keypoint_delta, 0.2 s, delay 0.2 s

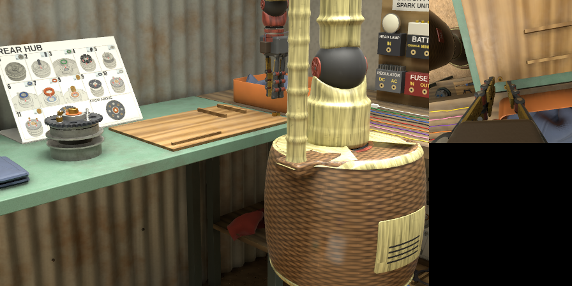R 187 374 1920, 0 100 -1, -57 1 82, 28. Base. Camera 1306, 0 27 96, 100 1 0

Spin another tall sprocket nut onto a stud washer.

R502542502501500502500499502 B500500500
